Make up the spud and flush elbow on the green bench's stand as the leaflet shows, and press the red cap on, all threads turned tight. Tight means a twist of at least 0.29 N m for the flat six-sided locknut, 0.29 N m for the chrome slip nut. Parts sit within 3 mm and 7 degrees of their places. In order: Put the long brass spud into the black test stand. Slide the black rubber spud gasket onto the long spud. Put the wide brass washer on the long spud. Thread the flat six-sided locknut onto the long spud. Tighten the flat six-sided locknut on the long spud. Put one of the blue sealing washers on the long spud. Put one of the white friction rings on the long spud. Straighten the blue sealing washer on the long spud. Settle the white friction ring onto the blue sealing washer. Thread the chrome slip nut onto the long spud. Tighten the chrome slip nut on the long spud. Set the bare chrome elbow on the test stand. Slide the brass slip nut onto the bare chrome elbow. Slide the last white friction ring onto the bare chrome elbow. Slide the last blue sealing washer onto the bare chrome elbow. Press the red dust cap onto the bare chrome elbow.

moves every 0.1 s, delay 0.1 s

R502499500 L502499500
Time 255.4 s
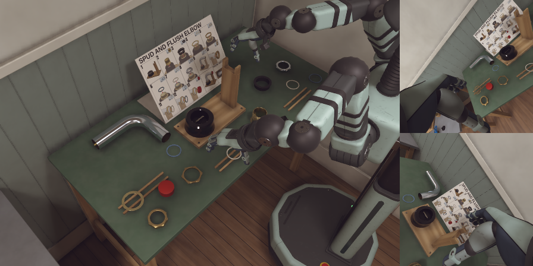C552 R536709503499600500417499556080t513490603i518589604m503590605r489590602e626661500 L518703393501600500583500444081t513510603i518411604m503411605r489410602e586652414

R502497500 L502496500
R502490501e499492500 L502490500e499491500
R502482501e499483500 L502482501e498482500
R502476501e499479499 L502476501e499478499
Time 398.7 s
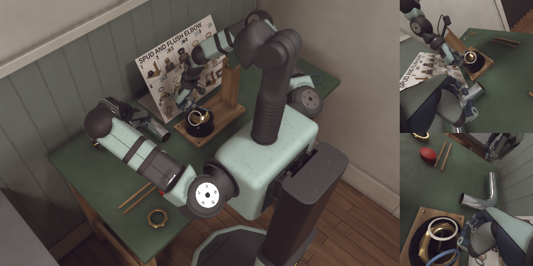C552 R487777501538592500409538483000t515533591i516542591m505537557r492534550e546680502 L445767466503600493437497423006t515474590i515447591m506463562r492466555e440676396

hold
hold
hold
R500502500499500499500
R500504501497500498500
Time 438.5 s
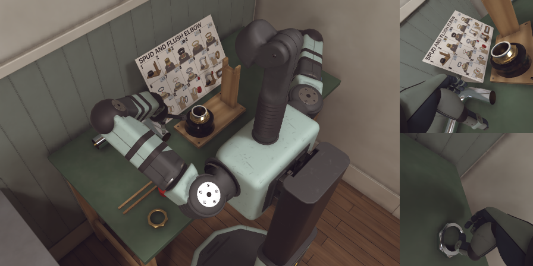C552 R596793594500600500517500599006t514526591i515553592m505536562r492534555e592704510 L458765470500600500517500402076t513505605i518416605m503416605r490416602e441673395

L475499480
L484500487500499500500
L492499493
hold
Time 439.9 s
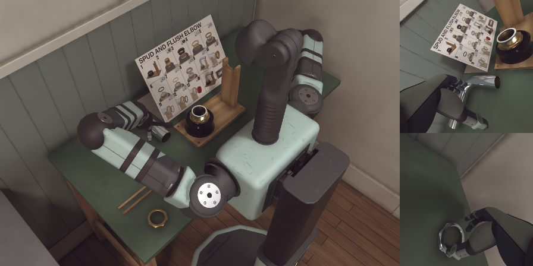C552 R596793594500600500517500599072t514495605i518586605m504573606r492534555e592704510 L450765464500600500519500402076t513505605i518416605m503416605r490416602e438673388

Rm501511500
Rm501506500
R501502497t500501501i500498501m501500500
R502510497
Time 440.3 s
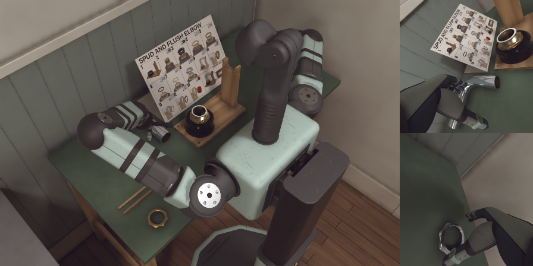C552 R596793594500600500517500599080t513490603i520589604m505589606r492534555e592704510 L450765464500600500519500402076t513505605i518416605m503416605r490416602e438673388

R503515497500500501500
R501514497
R501512497
R500510498500500500500
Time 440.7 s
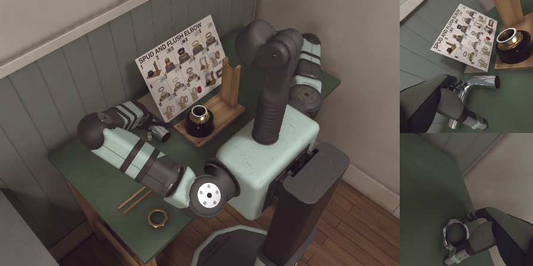C552 R596799594499600500517500599080t513491604i520587605m506587606r492534555e590710511 L450765464500600500519500402076t513505605i518416605m503416605r490416602e438673388

R500507498
hold
R500499498
hold
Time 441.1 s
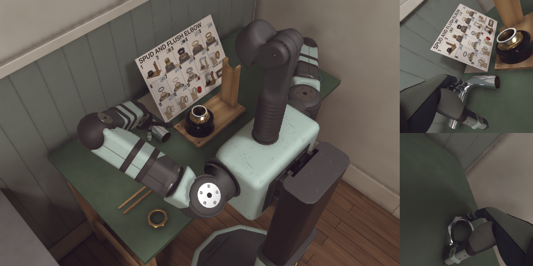C552 R596802594499600500517500599080t513491604i520587605m506587606r492534555e589713511 L450765464500600500519500402076t513505605i518416605m503416605r490416602e438673388

hold
Rt500505500i500497500m500498499
Rt500507500i500495500m500496499
Rt500506500i500495500m500496500
Rt500506500i500495500m500494500
Rt499507500i500495500m500494500
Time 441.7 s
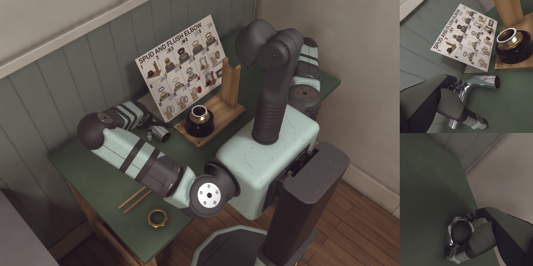C552 R597802594499600500517500599071t513498604i520581605m506583605r492534555e589713511 L450765464500600500519500402076t513505605i518416605m503416605r490416602e438673388

Rt500506500i500495500m500495500
Rt500502500i500499500m500499500
Rt500510501i500496501m500496500r500500499
Rt501518500i500492501m499492500r500500498
Rt501523499i499489501m499489500r500500497
hold
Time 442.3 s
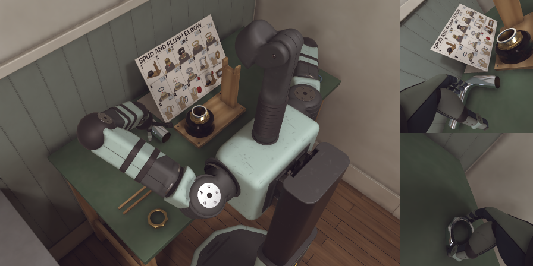C552 R597802594499600500517500599063t513503604i520578606m505579605r492534554e589713511 L450765464500600500519500402076t513505605i518416605m503416605r490416602e438673388

Ri499489500m500489499r500500498
Rr500500498
Rr500500498
hold
R500494498t501522498r500500498
R500487498
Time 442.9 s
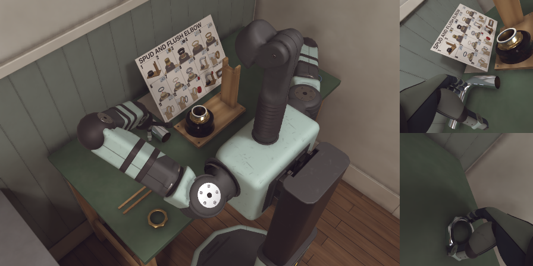C552 R597802594499600500517500599063t513503605i520578605m505579605r492534551e589713511 L450765464500600500519500402076t513505605i518416605m503416605r490416602e438673388

R498477496501499500500
R495467491501497501500r500501498
R491463485501495502500
R488465481502493503500
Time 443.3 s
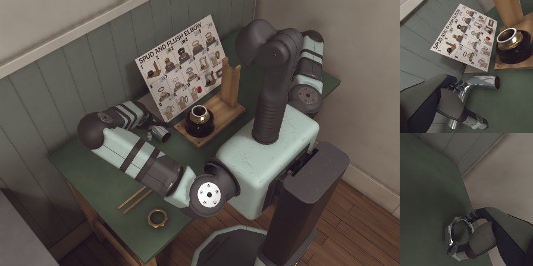C552 R595794592499600500515500599062t513503604i520578605m505579605r492534549e594703510 L450765465500600500519500402076t513505605i518416605m503416605r490416602e438673388

R486467479502491503500e522469487
R483464477502490503500r500501499e514463486
R481459475503490504500e508458484
R480457472503489505500e502455482
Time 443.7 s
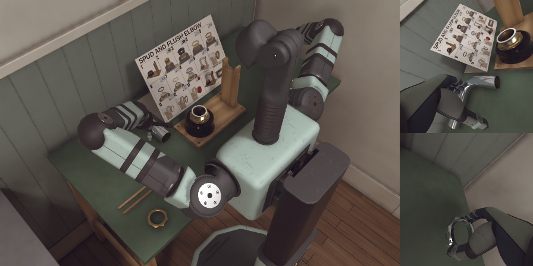C552 R588778583494600503500497600062t513503604i520578605m505579605r492535547e604682502 L451765464500600500519500402076t513505605i518416605m503416605r490416602e438673388

R481455470503488505500e492453481
R480454471503488504500e482453481
R479456471502488504500e476457481
R475458472502486504500e472462483
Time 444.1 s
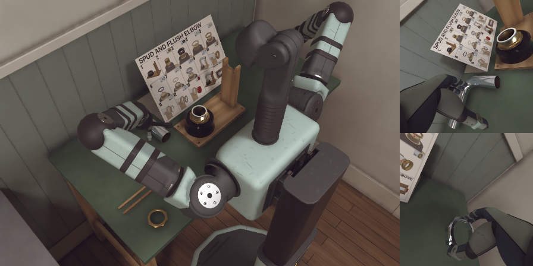C552 R580759570487599507483491598062t513503604i520578605m505579605r492536547e599662493 L450765464500600500519500402076t513505605i518416605m503416605r490416602e438673388

R470461472502484503500e468467484 L500500499
R465465472502482502500e463474486
R462470473502480501500e460481489
R459472473502478500500e458485491
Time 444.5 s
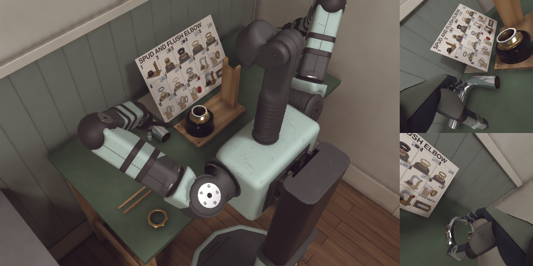C552 R568745560482598506464488592062t513503604i520578605m505579605r492536547e588651487 L450765464500600500519500402076t513505605i518416605m503416605r490416602e438673388

R458474473502478500500e465488490
R458475473502478499500
R459475473502478499500
R459474473502478500500
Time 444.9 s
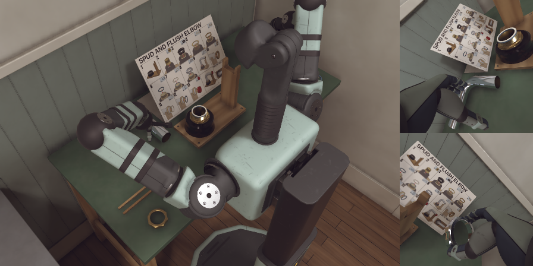C552 R550734549482598504436485575062t513503604i520578605m505579605r492536547e573645481 L450766464500600500519500402076t513505605i518416605m503416605r490416602e438673388

R459474473502478500500e480493487
R458479472502478499500e474496490
R456487470502477498500e477498492
R459501469501478498500t500522499r499501500e479502497
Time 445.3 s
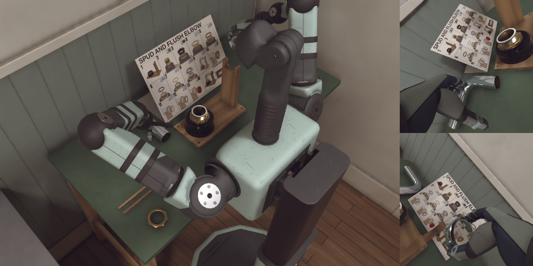C552 R532724537483598501415484550062t513503604i520578605m505579605r492536547e565641475 L450765464500600500519500402076t513505605i518416605m503416605r490416602e438673388

R466517468501481498500
R472530470501484497500
R476537471501486496500
R478540472501487496500
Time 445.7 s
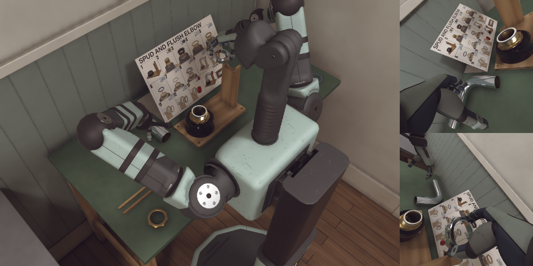C552 R515733523488599499403489519063t512503605i520578605m505579605r491536547e552645475 L450765464500600500519500402076t513505605i518416605m503416605r490416602e438673388

R478541472501487497500e476518512
R478540472501487497500e476520511
R479540473501488496500
R479539473501488496500
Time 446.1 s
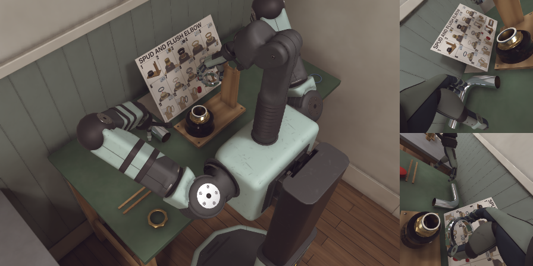C552 R505751511494600498400494500063t512503605i520578605m505579605r491536547e541653479 L450765464500600500519500402076t513505605i518416605m503416605r490416602e438673388

R480537474501488497500
R484529479501490498500
R489521484501493498500
R494511491
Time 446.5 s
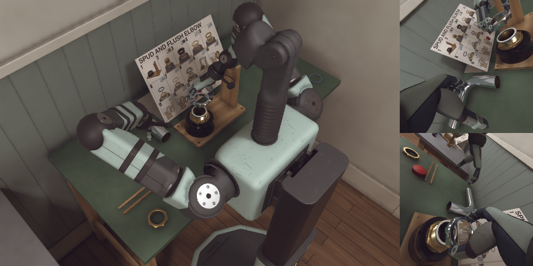C552 R497766501499600499401499484063t512503605i520578605m505579605r491536547e531662480 L450765464500600500519500402076t513505605i518416605m503416605r490416602e438673388

R499503496500499500500
hold
hold
hold
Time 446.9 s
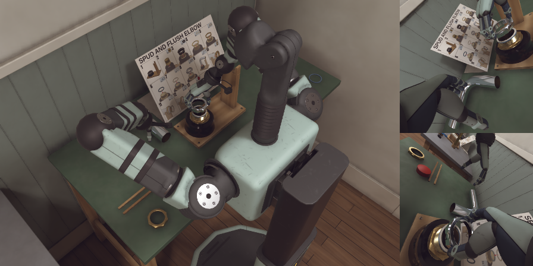C552 R496768500500600499402500482063t512503605i520578605m505579605r491536547e530662481 L450765464500600500519500402076t513505605i518416605m503416605r490416602e438673388

hold
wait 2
R502499500
R502500500
hold
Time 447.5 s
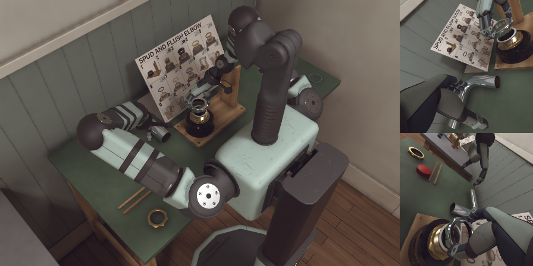C552 R496768500500600499402500482063t512503605i520578605m505579605r491536547e530662481 L450765464500600500519500402076t513505605i518416605m503416605r490416602e438673388

hold
R500499499501500499500
R500500497506500497500
R499501494510500495500
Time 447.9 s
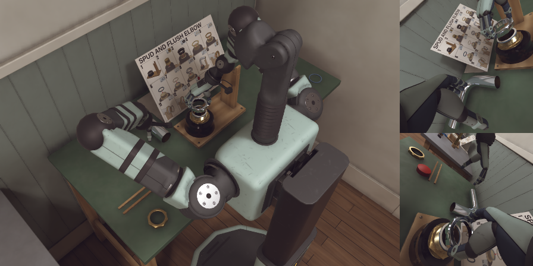C552 R496769500500600499402500482063t512503605i520578605m505579605r491536547e530662481 L450765464500600500519500402076t513505605i518416605m503416605r490416602e438673388

R499502493512500494500
R499503493514500493500e483496471
R499504493514500493500e487495472
R499504494513500493500e490497475
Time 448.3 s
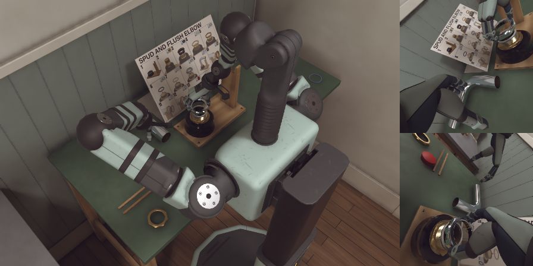C552 R496770498510598519402514483063t512503605i520578605m505579605r491536547e522659466 L450765464500600500519500402076t513505605i518416605m503416605r490416602e438673388

R500506496510500495500e492501484
R501508497506500497500e494504495
R502508499e498504505
R502506502e502503511
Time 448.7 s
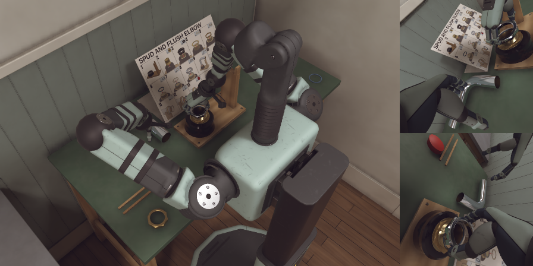C552 R496773497517593531404522486063t512503605i520578605m505579605r491536547e520660463 L450765464500600500519500402076t513505605i518416605m503416605r490416602e438673388

R503503504e506501514
R504500505498500501500e509500517
R503499504493500503500
R503500504488500505500
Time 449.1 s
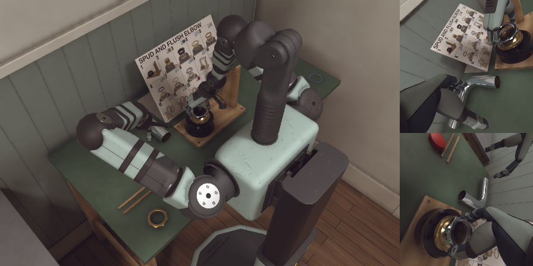C552 R496775499516594529403521485063t512503605i520578605m505579605r491536547e524660470 L450765464500600500519500402076t513505605i518416605m503416605r490416602e438672388

R503501504486500507500t502522498
R503502504486500507500
R503502503488500506500
R502502502490500505500
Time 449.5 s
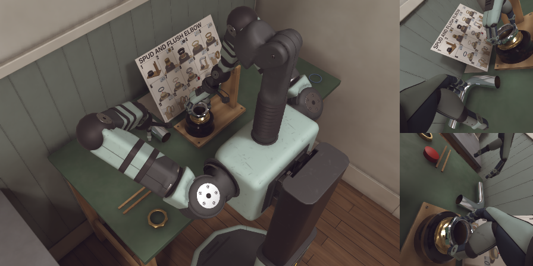C552 R497776500508599511402510482062t513503605i520578605m505579605r491536547e530663481 L450765464500600500519500402076t513505605i518416605m503416605r490416602e438673388

hold
hold
R501500499500500500500t499521499i499488501
hold
